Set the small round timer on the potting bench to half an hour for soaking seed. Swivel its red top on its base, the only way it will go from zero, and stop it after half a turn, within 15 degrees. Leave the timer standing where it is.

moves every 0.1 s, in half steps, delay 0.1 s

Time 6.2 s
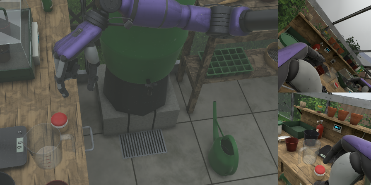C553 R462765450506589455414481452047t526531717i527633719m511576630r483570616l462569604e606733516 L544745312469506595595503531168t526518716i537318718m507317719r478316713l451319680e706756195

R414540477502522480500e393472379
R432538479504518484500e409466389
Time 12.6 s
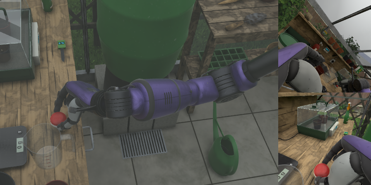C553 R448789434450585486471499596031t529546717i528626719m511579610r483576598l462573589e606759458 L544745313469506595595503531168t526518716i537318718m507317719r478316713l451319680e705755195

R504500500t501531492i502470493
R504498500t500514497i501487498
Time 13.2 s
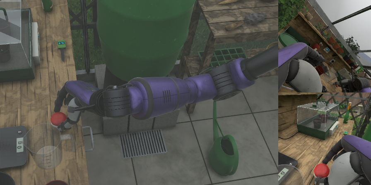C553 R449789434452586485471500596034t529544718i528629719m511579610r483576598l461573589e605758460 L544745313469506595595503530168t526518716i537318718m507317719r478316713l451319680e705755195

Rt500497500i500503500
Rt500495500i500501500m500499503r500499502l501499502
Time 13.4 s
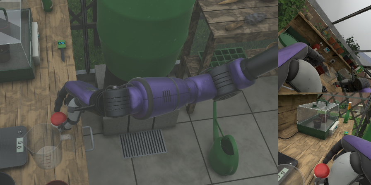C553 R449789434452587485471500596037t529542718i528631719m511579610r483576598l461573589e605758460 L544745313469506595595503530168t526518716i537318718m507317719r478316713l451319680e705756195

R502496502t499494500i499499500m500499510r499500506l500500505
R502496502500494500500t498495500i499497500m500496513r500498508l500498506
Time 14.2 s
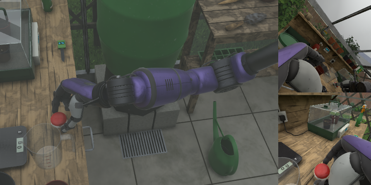C553 R448789434457587475450500586042t527535718i526630719m511576628r483570613l462570602e608759469 L544745313469506595595503530168t526518716i537318718m507317719r478316713l451319680e705755195

R500498508498462502500l501499501e498480558
R500496508498462502500e494478554
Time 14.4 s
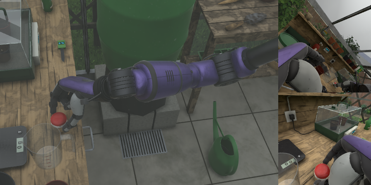C553 R448789434461587470438499578042t527535718i526630719m511576628r483570614l462569603e609758476 L544745313469506595595503530168t526518716i537318718m507317719r478316713l451319680e705755195

R500496506498464500500e492478550
R498496506496464502500
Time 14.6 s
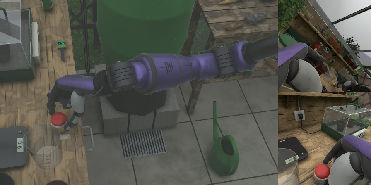C553 R448789434467587464425500566042t527535718i526630719m511576628r482570614l463569604e610755487 L544745313469506595595503530168t526518716i537318718m507317719r478316713l451319680e705755195

R498496506496464502500
R498496508498464502500 L504498502
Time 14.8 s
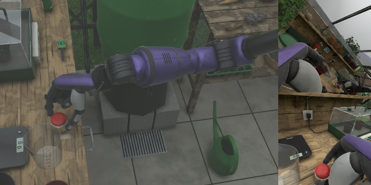C553 R448789434471587460419500558042t527535718i526630719m511576628r482570614l463569604e610754490 L544745313469506595595503531168t526518716i537318718m507317719r478316713l451319680e705756195

R498494508498464502500
R498494506498464502500
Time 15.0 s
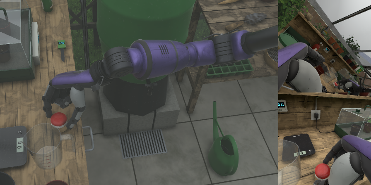C553 R448789434479587456410500543042t527535718i526630719m511576628r482570614l463569604e609749498 L544745313469506595595503531168t526518716i537318718m507317719r478316713l451319680e706756195

R498494506496464502500m500500501
R498496506496464502500r500500501
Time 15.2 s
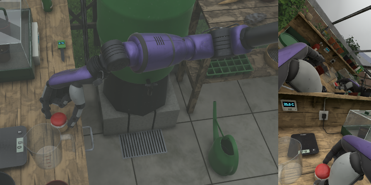C553 R448789434484587454406500533042t527535718i526630719m511576628r482570614l463569604e608747501 L544745313469506595595503531168t526518716i537318718m507317719r478316713l451319680e706756195

R496494506498466502500
R498494504498466502500
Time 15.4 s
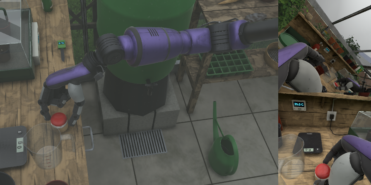C553 R448789435493587451401501516042t527535718i526630719m511576629r483570615l463568604e605741505 L544745313469506595595503531168t526518716i537318718m507317719r478316713l451319680e706756195

R498494504498466502500
R496496504498466502500
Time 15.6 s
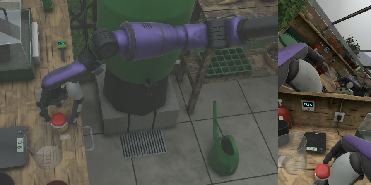C553 R448789434498587451400501505042t527535718i526630719m511576629r483570615l463568604e603739506 L544745313469506595595503531168t526518716i537318718m507317719r478316713l451319680e706756195

R496496504498466502500
R496496502500468500500m500500501
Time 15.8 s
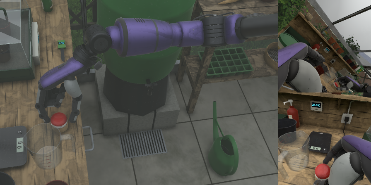C553 R447789435505587450400500491042t527535718i526630719m511576629r483570615l463568604e599735505 L544745313469506595595503531168t526518716i537318718m507317719r478316713l451319680e706756195

R496496500500468502500
R498494498500472502500l500500501
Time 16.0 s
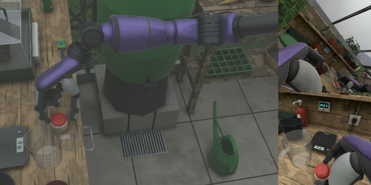C553 R447789435513586451403500475042t527535718i526630719m511576630r483570615l463568604e591730500 L544745313469506595595503531168t526518716i537318718m507317719r478316713l451319680e706756195

R500496498500480502500t499499500
R502494498500490502500
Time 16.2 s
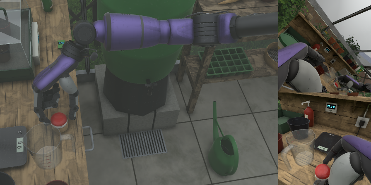C553 R447789435516586452405500468042t527535718i526630719m511576630r483570615l463568604e589728499 L544745313469506595595503531168t526518716i537318718m507317719r478316713l451319680e706756195

R504496500502498500500
hold
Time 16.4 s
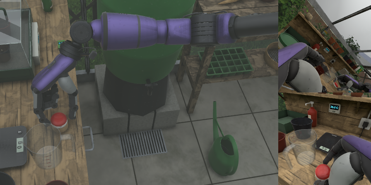C553 R447789435518586453407500464042t526534718i526630719m511576630r483570615l462568605e586726497 L544745313469506595595503531168t526518716i537318718m507317719r478316713l451319680e706756195

Rt500506500i500499500
Rt500509500i500495500
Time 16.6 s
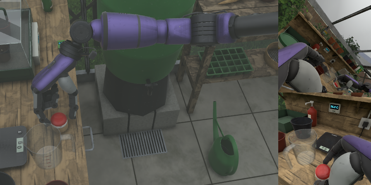C553 R447789435518587453406500465041t526535718i526630719m511576630r483570615l462568605e586726497 L544745313469506595595503530168t526518716i537318718m507317719r478316713l451319680e705756195

Rt500509500
Rt500507500i499500500
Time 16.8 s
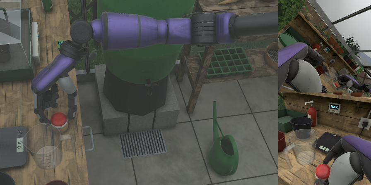C553 R447789435518587453406500465035t526541718i526628720m511576630r483570615l462568605e586726497 L544745313469506595595503530168t526518716i537318718m507317719r478316713l451319680e705756195

Rt500503500i500498500
Rt501515497i502485497m500500497r500500497l501500497
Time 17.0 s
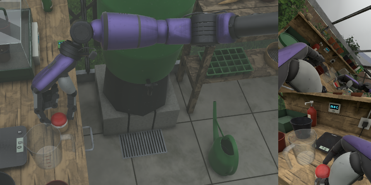C553 R447789435518587453406500465033t526543718i526628720m511576630r483570615l462568605e586726497 L544745313469506595595503530168t526518716i537318718m507317719r478316713l451319680e705756195

Rt502527493i503471494m500499494r500500495l501501495
Rt503534490i504466491r500500495
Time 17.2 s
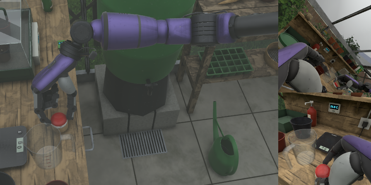C553 R447789435518587453406500465030t526545718i527626719m511576627r483570613l463569602e586726497 L544745313469506595595503530168t526518716i537318718m507317719r478316713l451319680e705756195

Rm500500494r500500495l501501496
R502502502t503534491i504466492m500500494r500501495l501501496
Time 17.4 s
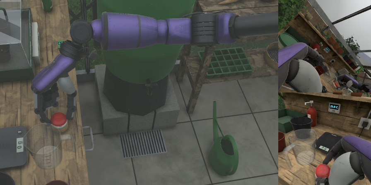C553 R447789435518587453406500465029t526545717i526626719m511575624r483570610l463569600e586726497 L544745313469506595595503530168t526518716i537318718m507317719r478316713l451319680e705756195

R502508502t503533491m500500494r500501495l501501496
R502516502m500500495r500501495l501501496
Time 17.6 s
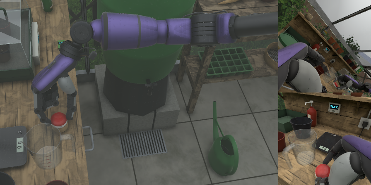C553 R447789435518586453406500465029t527545718i526625719m511575619r483571606l463570596e586726497 L544745313469506595595503530168t526518716i537318718m507317719r478316713l451319680e706756195

R504522502m500500495r500501495l500501496
R504522502m500500495r499501495l500501496
